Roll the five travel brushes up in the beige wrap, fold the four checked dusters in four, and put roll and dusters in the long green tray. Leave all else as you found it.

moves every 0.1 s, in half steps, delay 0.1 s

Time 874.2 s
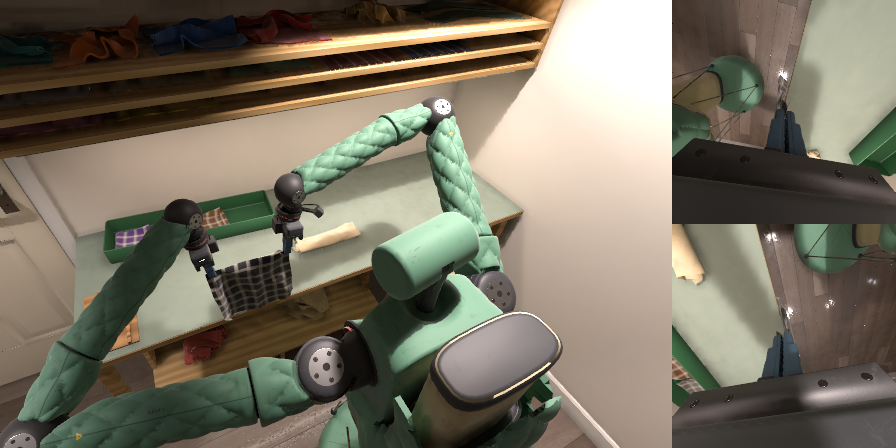C543 R473705436492599490544495410002e584625505 L424705412513599501457505590002e374692301

R505524491498500499500 L507524492497500500500
R505526494500500497500 L505526494
R505526497500500497500e480512504 L504524495499500502500
R503524500e483514504 L504524498499500502500
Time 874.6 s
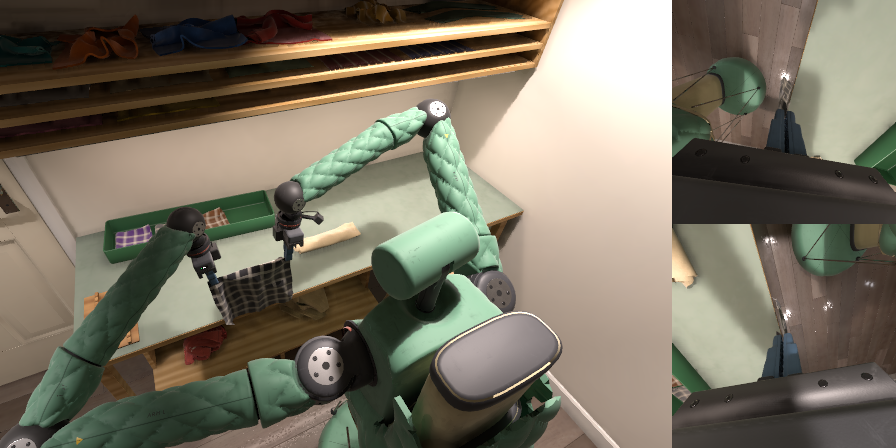C543 R474711435494599490544493411002e582628506 L424711410513599499457506590002e375693299

R499522507498500499500e484518507 L500522506
R495522515 L495520515497500500500
R492520522498500499500 L490520523
R489522528500500497500 L489520528499500502500
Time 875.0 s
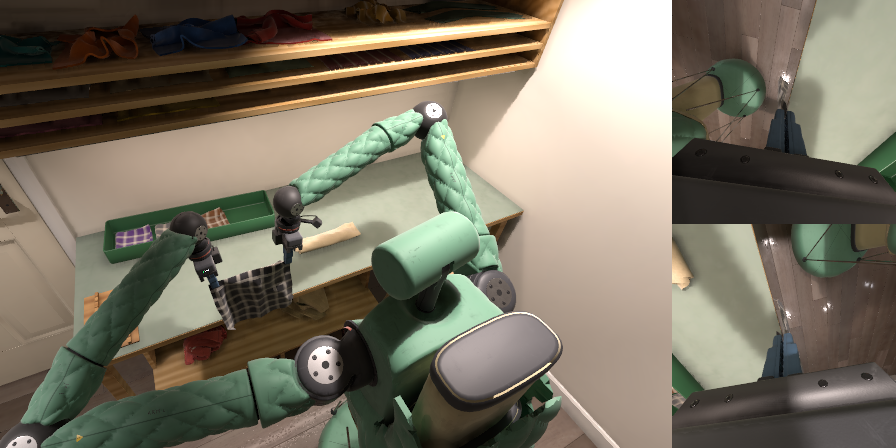C543 R473717437495599489544492410002e580630507 L423717412512599497457508590002e375694300

R488520529 L488520529499500502500
R487520528 L487520528499500502500
R485522532500498500500e482526508 L485522532499500502500
R486524535501498498500e484524510 L484522537
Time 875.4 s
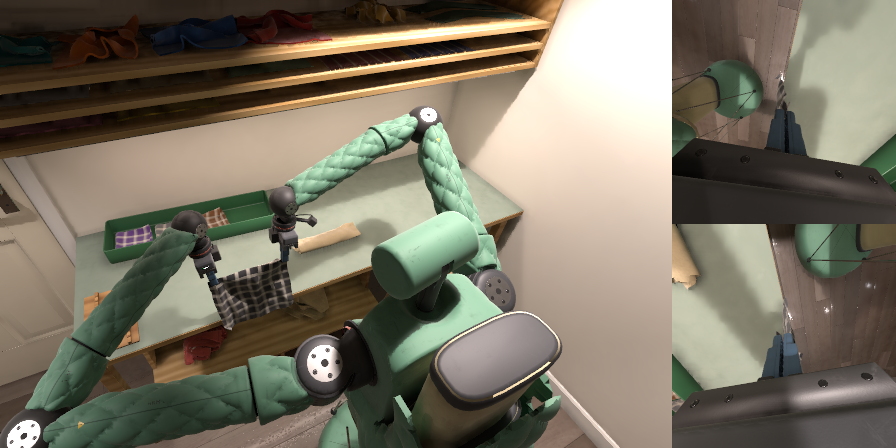C543 R470721443496599488544491410002e578635510 L420721418512599496457509590002e373694305

R483524538e484528510 L483522538500500503500
R480524541e484530510 L482524540e490494536
R482526543500500500500e482532511 L482524543
R482524543e481532510 L479522543499500502500
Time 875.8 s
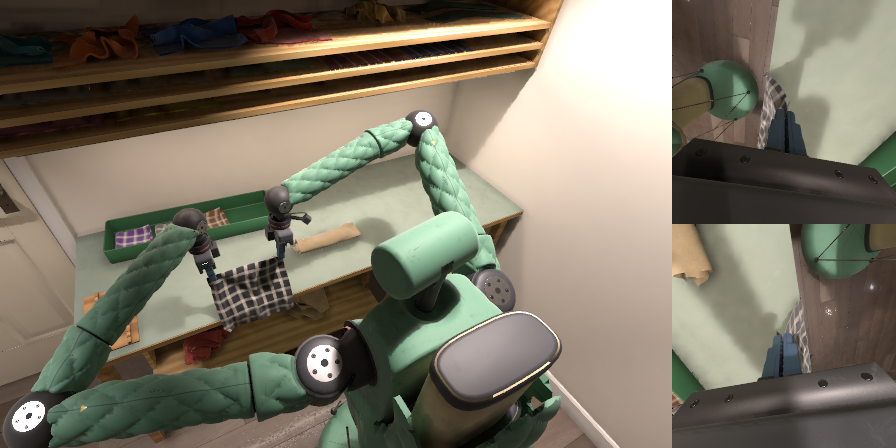C543 R465728453497599489544491411002e577639512 L415728428511599496457509590002e371693312

R482524540501500498500 L482526540
R482526540 L482526540
R482528540 L482526540500500503500
R484526537500500500500e482530508 L484524537
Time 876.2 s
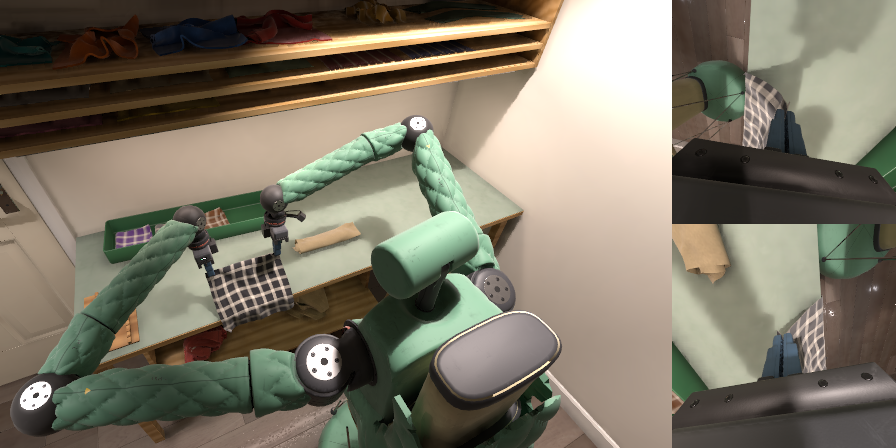C543 R460735462498599489544491411002e574645514 L411735438510599495457509590002e370693320

R492514522 L492514522
L500502506500500500500
hold
hold
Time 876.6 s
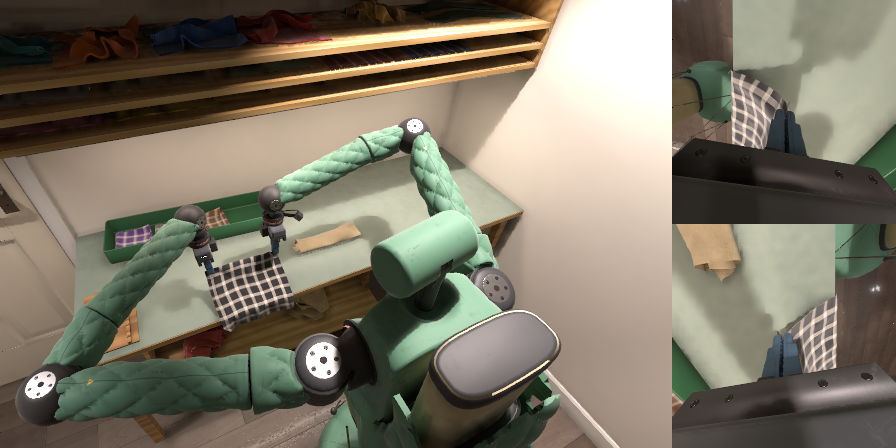C543 R458738466499599489544491411002e573647515 L409738442510599494457509590002e369693324

R493510518498500499500 L494510516
R486526535 L484524534497500500500
R482532540 L480530541
R483528538501500498500e478530505 L483528538499500502500
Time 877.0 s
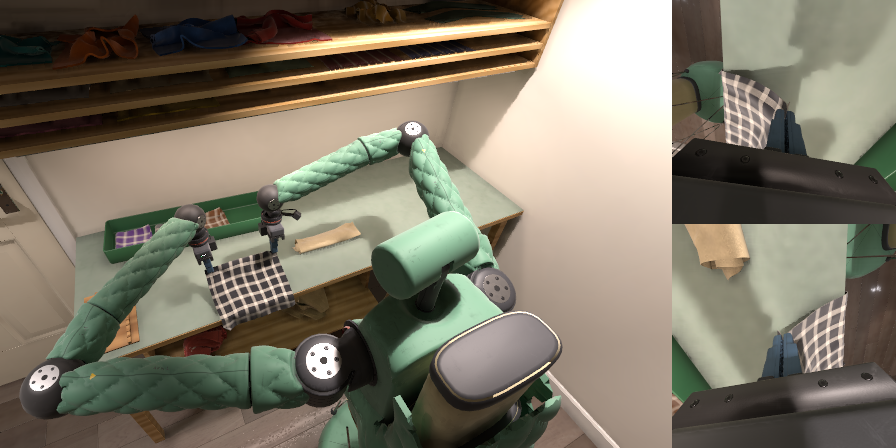C543 R456742471499599488544490411002e572651516 L407741447510599493457510590002e369694328

R484524534501500498500e477526502 L484522534
R484522534e478532505 L484522534
R486524535498500499500e478536505 L486524535499500502500
R484524537 L486524538e498502546
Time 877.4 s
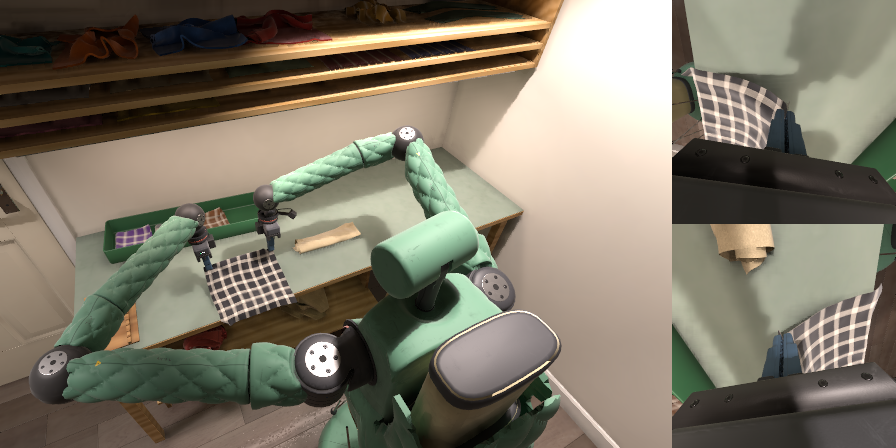C543 R452748479500599488544489411002e569655517 L402748455509599493457510590002e368695335

R483524535 L483524535499500502500
R485522532501500498500 L485518532499500502500
R488520529 L487518528499500502500
R488516526500500500500 L488516526499500502500
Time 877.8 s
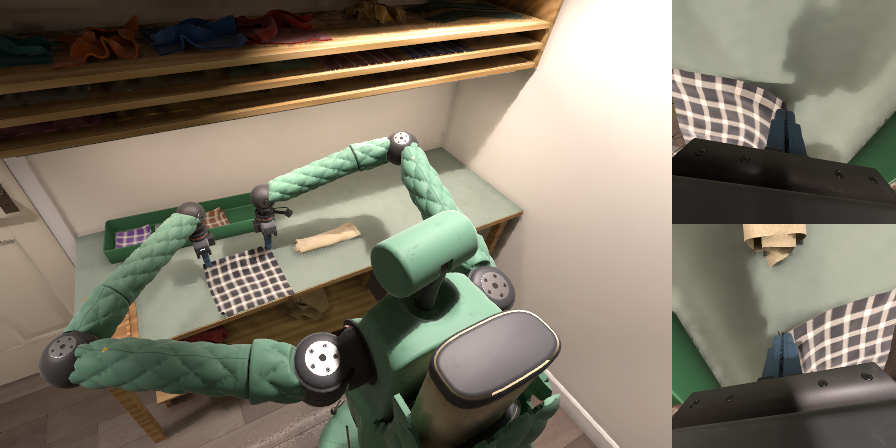C543 R448754487502599488543488411002e566661518 L399753463509599491457512590002e368695343

R490516523 L490516523
R492514522 L492514522
R493512520e479522497 L493510520
R492510519 L492510519
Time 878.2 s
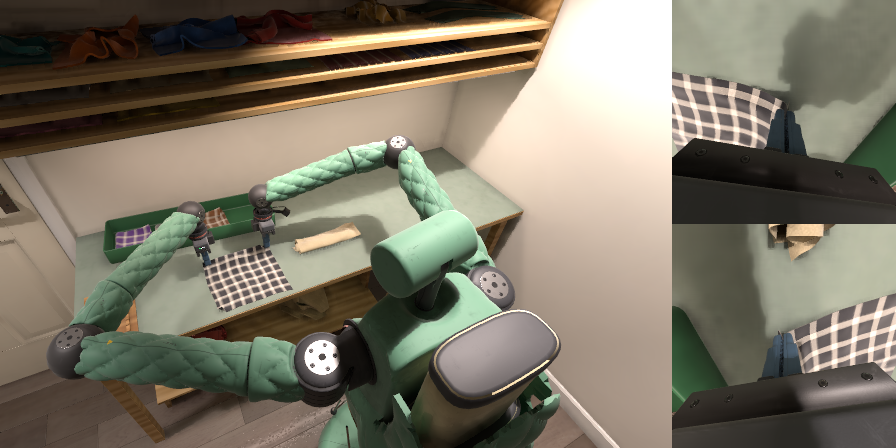C543 R445758493502599487543488411002e565665518 L396757468508599491457512590002e368696348

R491508516 L494510516e502502531
R494508516 L495508515
R497508513 L495504515
R498504509 L497504510
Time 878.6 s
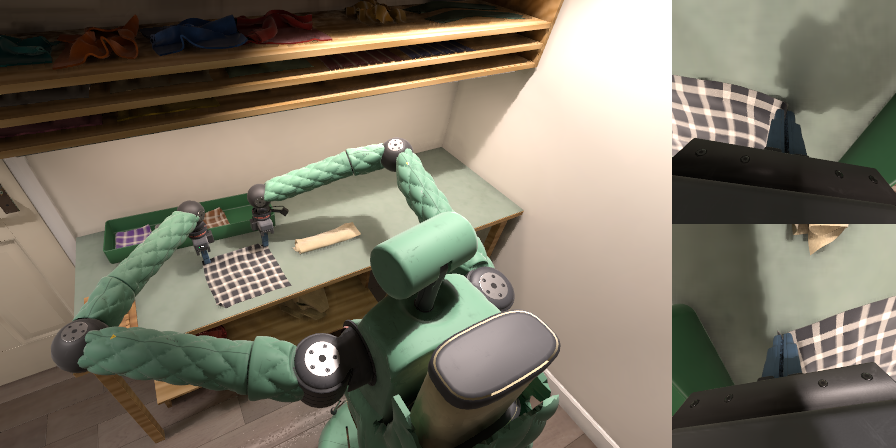C543 R444760497502599487543488411002e563668518 L394760472508599491457512590002e368696352

R499500504
hold
R503496500 L501496498
hold
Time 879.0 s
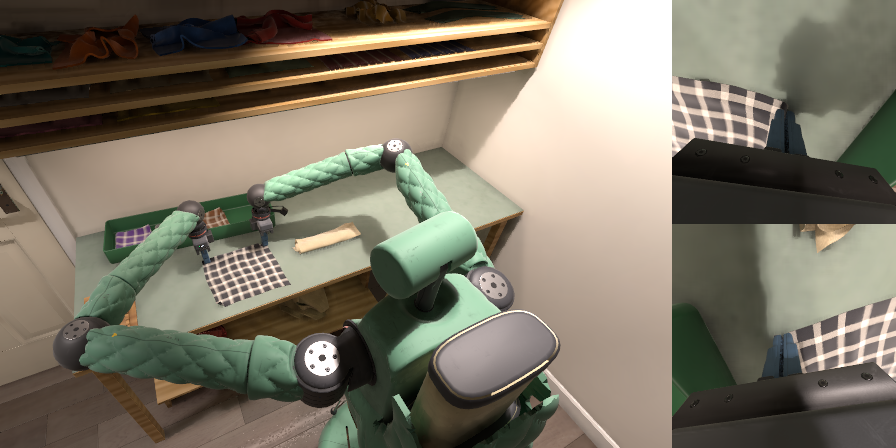C543 R443761498502599488543488411002e563668518 L394761473508599491457512590002e368697353

hold
hold
R501502498507500498500 L503502500503500505500
R500506500513500500514 L502504501508500509515
R502504501513500500506e481494492 L502502501508500509506
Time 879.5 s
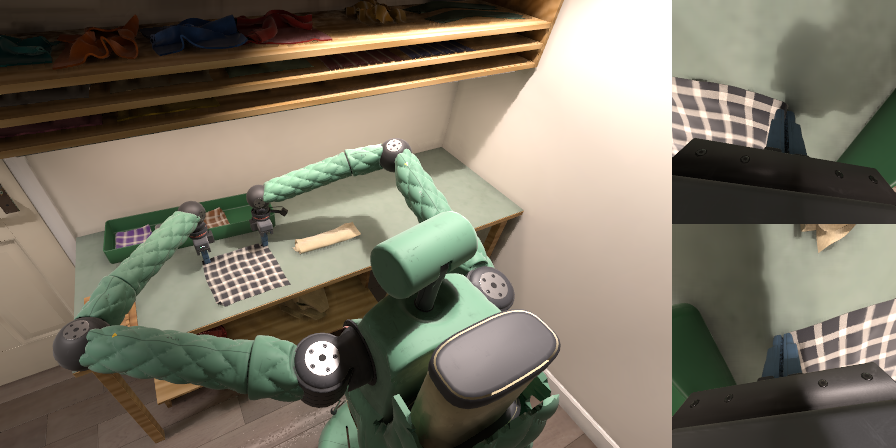C543 R443762498502599489543489410002e562668518 L394761473507599492457511590002e368697353

R503500503507500501507 L502500501505500507511
R499502504 L500498506
R499500507501500498507 L499498507502500501513
R498500509501500498500 L498498509
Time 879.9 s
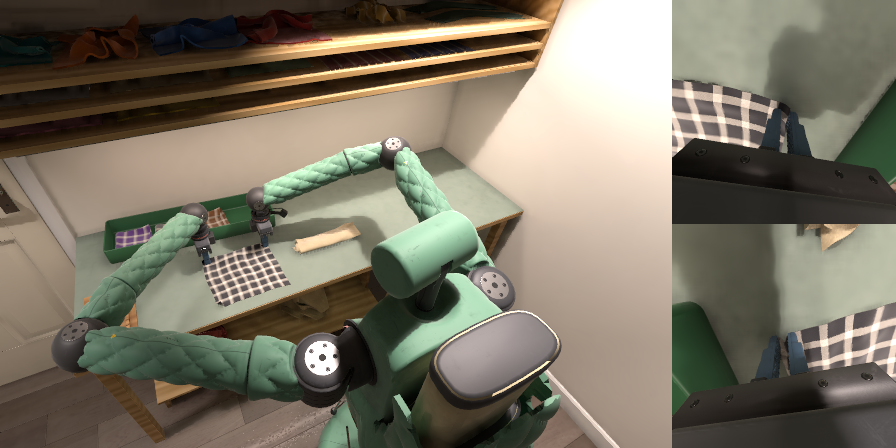C543 R443762499502600496543495410020e561665517 L393762474502600496457505590020e368697352

R496500507502500501507 L496498507502500501507
R498500509 L496496507
R498500509502500501506 L499496507502500501505
R498500506 L500496506
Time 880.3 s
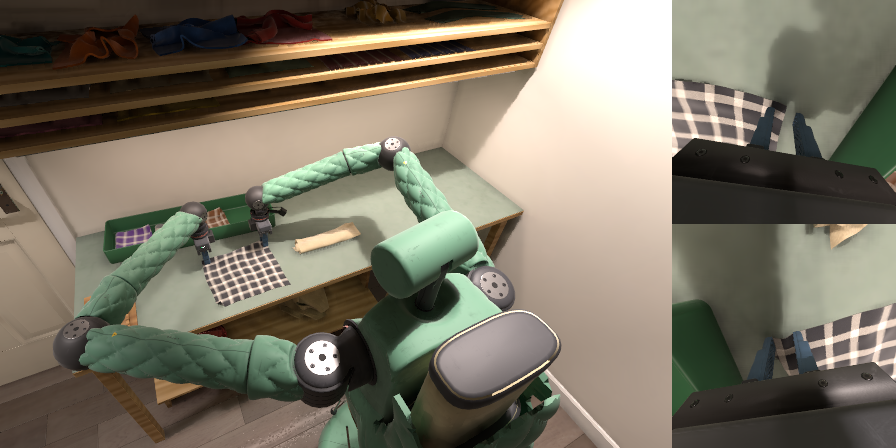C543 R442762501502600497543496410033e560666517 L392762476502600497457504590032e368697354

R500496503 L500492503502500501500
R502486501502500501500e488500495 L502484501
R502476501503500503503 L502474501504500501504
R501468498503500503500 L502468501506500502500
